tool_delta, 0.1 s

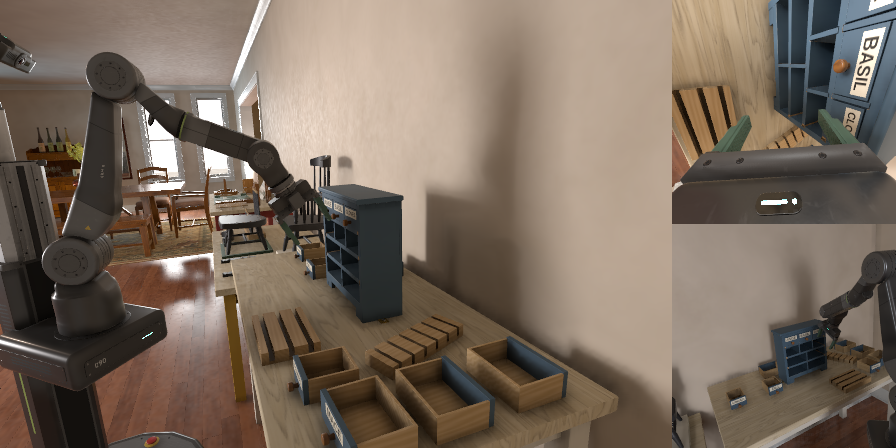R -75 217 948, 47 86 19, 79 -50 35, 97. Base. Camera 1252, -1 21 98, 100 4 0

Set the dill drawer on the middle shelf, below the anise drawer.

R557489520514502526509 B500500500
